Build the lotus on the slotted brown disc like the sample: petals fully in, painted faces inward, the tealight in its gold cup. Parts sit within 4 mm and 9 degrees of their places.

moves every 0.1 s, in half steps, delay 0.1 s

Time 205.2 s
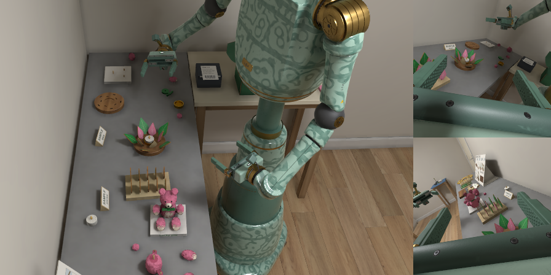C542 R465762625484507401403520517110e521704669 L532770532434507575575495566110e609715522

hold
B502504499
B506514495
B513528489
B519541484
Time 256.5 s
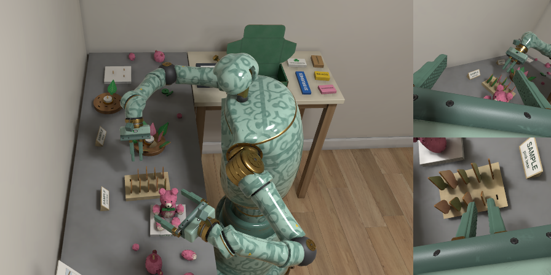C542 R454807548511583445402500481018e475773644 L488760463421507561561495579110e593791448

R502558480
R504554480
R505542487
R502526492
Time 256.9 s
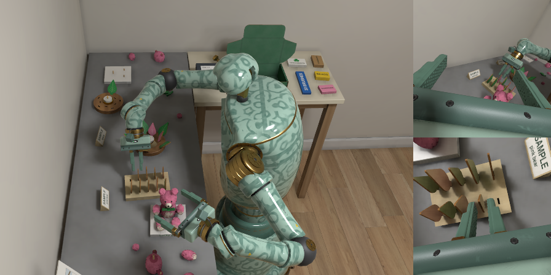C542 R454819543511583445402500481018e476780641 L488760463421507561561495579110e593791448

R501512496
hold
R502498500
R502498500500500500482
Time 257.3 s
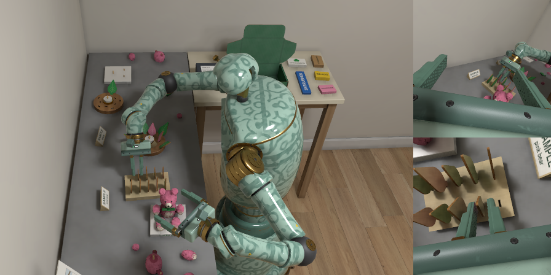C542 R455821542511583445402500481018e476781640 L488760463421507561561495579110e593791448

hold
hold
hold
hold
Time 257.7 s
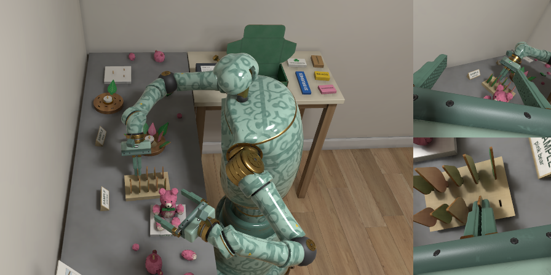C542 R455821542511583445402500481002e476781640 L488760463421507561561495579110e593791448

hold
R500470500
R499442504
R494426525502508498500
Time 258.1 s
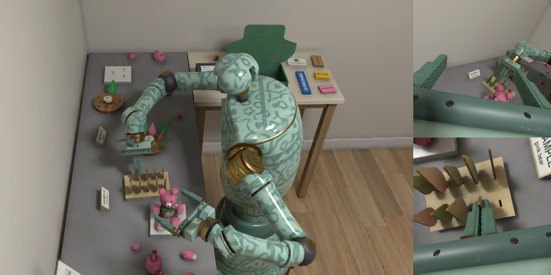C542 R454817542511583445402500481002e475777640 L488760463421507561561495579110e593791448

R486426552503518495500
R478434583506536491500
R470448606509552488500
R468460616509562486500
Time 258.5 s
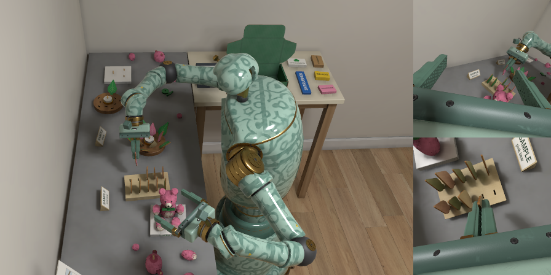C542 R451803555504585447400505500002e477769653 L488760463421507561561495579110e593791448

R466470615507568485500
R466482615505570485500
R466488617503572486500
R468494618501572488500
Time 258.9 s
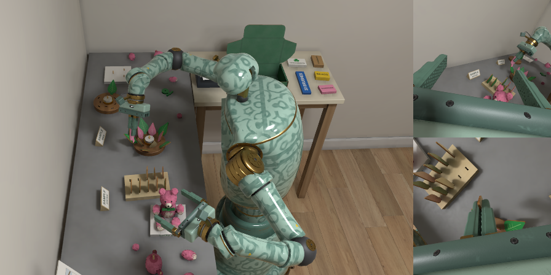C542 R444797580488587452413514547002e486766670 L488760463421507561561495579110e593791448

R469498614498570489500
R468500610496570491500
R469498606493570492500
R470498606489572494500
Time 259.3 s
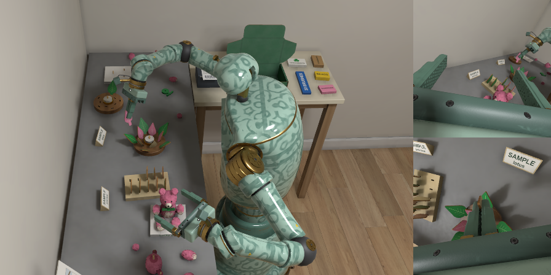C542 R437797603472587460449522583002e496766683 L488760463421507561561495579110e593791448

R470500606487570495500
R469502614484570497500
R468504618482570498500
R467508620480570500500
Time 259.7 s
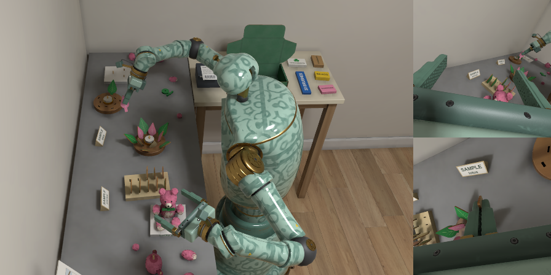C542 R430797626457585469496533594002e507768692 L488760463421507561561495579110e593791448

R468514618479568504500
R468524618476566505500
R468534616474562505500
R470544608476552505500
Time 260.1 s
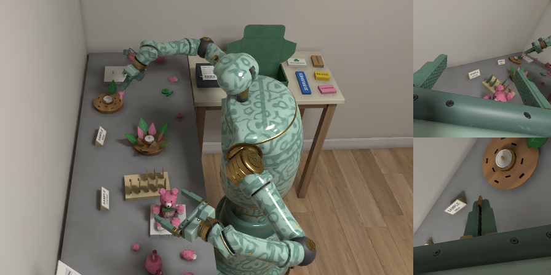C542 R423801651443580479539548578002e518772697 L488760463421507561561495579110e593791448

R473550592483538504500
R478554553491522504500
R484550515
R493532496
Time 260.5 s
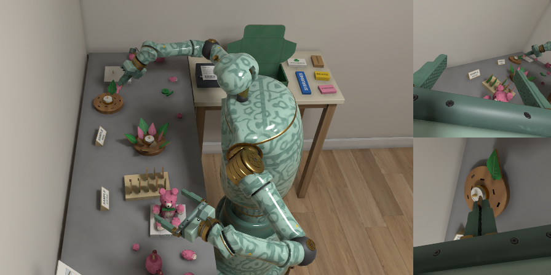C542 R418810666438576484554557561002e521774698 L488760463421507561561495579110e593791448

hold
hold
hold
hold
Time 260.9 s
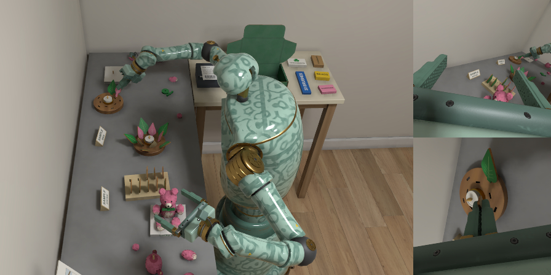C542 R417814666437576485554557561002e520776698 L488760463421507561561495579110e593791448

hold
hold
R500498500
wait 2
R500498498
hold
R498506502
R492518507
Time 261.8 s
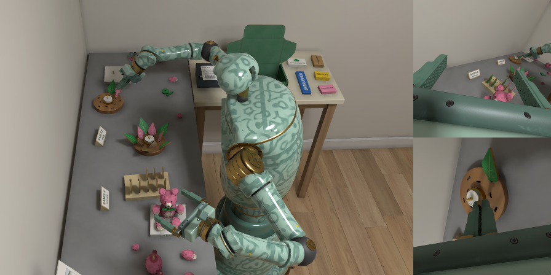C542 R417814666437576485554557561002e520776698 L488760463421507561561495579110e593791448

R490524510
R489520512
R491512514
R495506511
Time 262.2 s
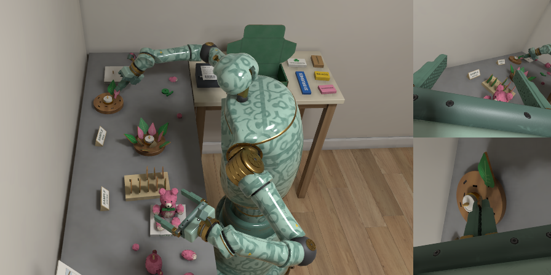C542 R415818667437576484554557561002e519778697 L488760463421507561561495579110e593791448

R498504510
R500504510
R499502504510504500500
R499502496528510496500
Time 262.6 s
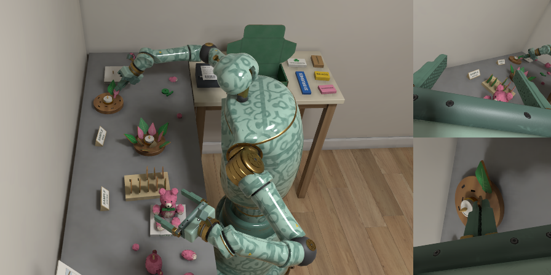C542 R414820670437576485554557561002e519778697 L488760463421507561561495579110e593791448

R499500485540514495500
R498500481546514496500
R498498483537512498500
R500496492518506500500
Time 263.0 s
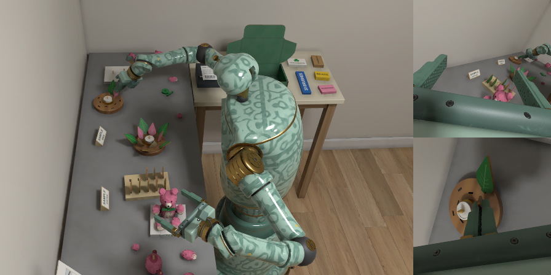C542 R414820667439578513562536570002e511778693 L488760463421507561561495579110e593791448

hold
R500498500 L502498500
hold
R498502498498500500500
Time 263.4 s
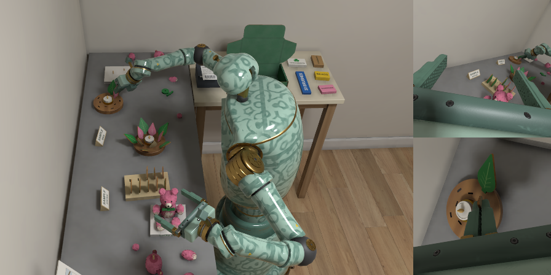C542 R413820666439578517563533570002e511778692 L488760463421507561561495579110e593791448

R498504500
R496506501496492499500
R495506503498482500500
R492504507500472500500
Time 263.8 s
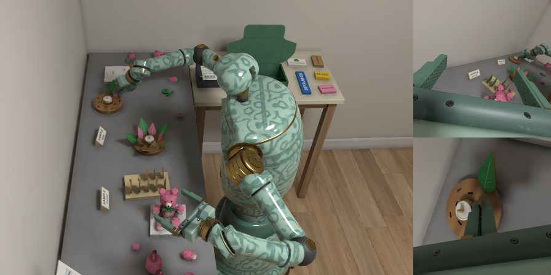C542 R413821666439578513560534572002e511778693 L488760463421507561561495579110e593791448

R487502512500462500500e514490511
R485504511500454498500
R483504513502448498500
R481504510502442498500
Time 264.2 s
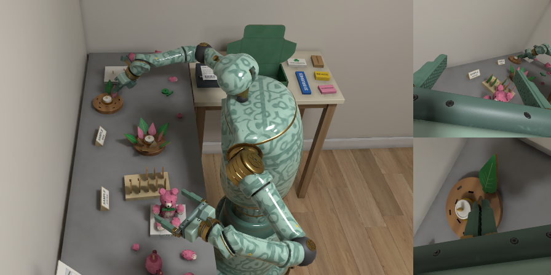C542 R410821668438578496538535586002e513777694 L489760463421507561561495579110e593791448

R477504509502440500500
R476504505502440500500
R477506503502440500500
R480506500500444500500
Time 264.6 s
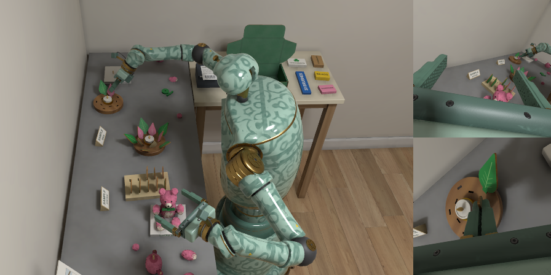C542 R406821670445579471500534594002e507777690 L489760463421507561561495579110e593791448

R482506496500450500500
R485506495500456500500
R487506495500464500500
R491508496500480500500
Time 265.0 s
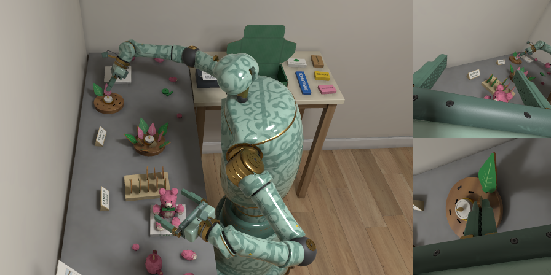C542 R402821669458578454468535588002e495775681 L489760463421507561561495579110e593791448

R498510498502500500500
R502510498502508500500
R502510498
R502506498
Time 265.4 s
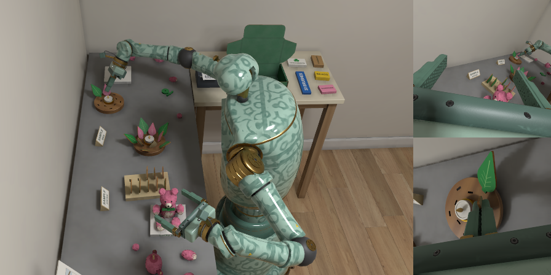C542 R402821669458578453466534588002e496776682 L489760463421507561561495579110e593791448

hold
hold
R500500500500500500500
hold
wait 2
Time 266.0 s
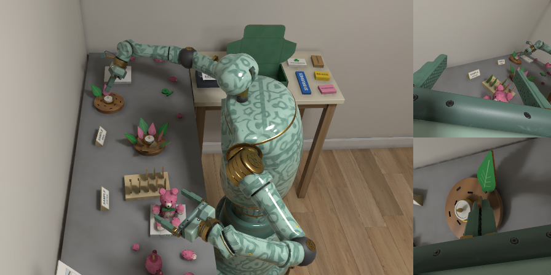C542 R402821669458578454466534588002e496776682 L488760463421507561561495579110e593791448

R500500500500500500516
hold
hold
hold
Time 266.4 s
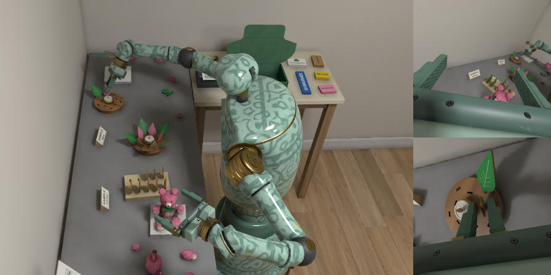C542 R402821669458578453466534588018e496776682 L488760463421507561561495579110e593791448

R503492505
R507474514500500498500
R509452523
R513432525
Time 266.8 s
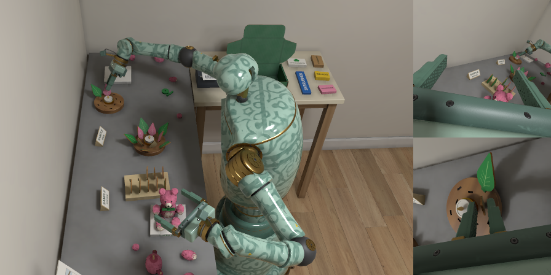C542 R403816672459578454467534588018e497773683 L488760463421507561561495579110e593791448

R521428507502498500500
R533442460506488501500
R544460420507478504500
R550474392509470504500
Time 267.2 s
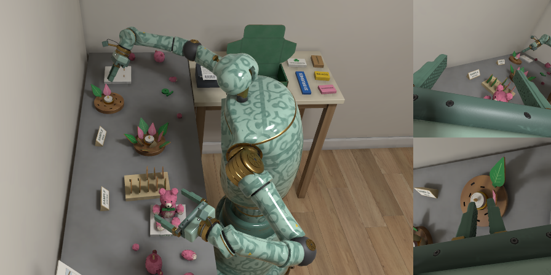C542 R408805668461579454461531587018e501769687 L488760463421507561561495579110e593791448

R552484385511466505500
R553490379511462505500
R553494379509460504500
R553496379509460504500
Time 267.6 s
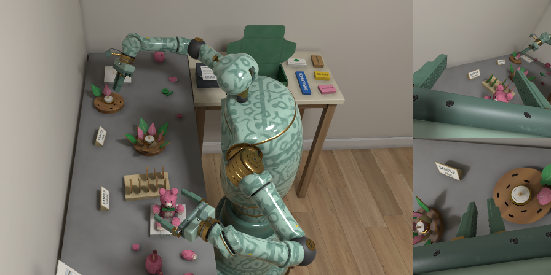C542 R420802641471582451437522575018e505769690 L488760463421507561561495579110e593791448

R556498377509458506500
R556498377507456506500
R554498377507452508500
R553500379505452507500
